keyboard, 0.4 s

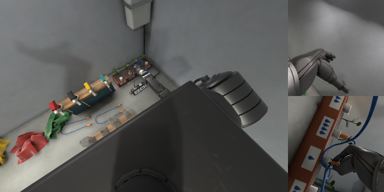R -47 670 588, 12 36 92, -98 -10 16, 0, tips 8 35 102, 12 54 108, 5 38 52, -8 37 47, -18 35 43. L -446 74 101, 3 30 95, 100 3 -5, 81, tips 13 10 103, 18 -89 104, 3 -89 105, -11 -90 102, -24 -88 86. Base. Head -34 66. Camera 783, 0 91 41, 100 0 0

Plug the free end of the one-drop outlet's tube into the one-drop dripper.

R> f1 thumb -1 -1 1 index 0 1 1
